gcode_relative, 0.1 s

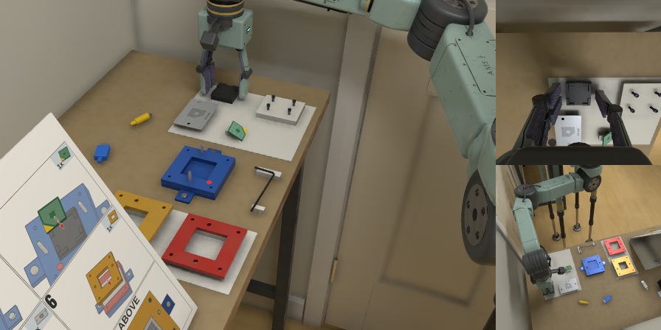R 615 -440 25, 0 0 -100, -97 25 0, 59. Base. Camera 494 461 594, 6 -76 -64, -99 -10 3

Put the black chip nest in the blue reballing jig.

G91 G1 X0.0 Y0.0 Z0.0 A0.0 B0.0 C0.0 S36.7
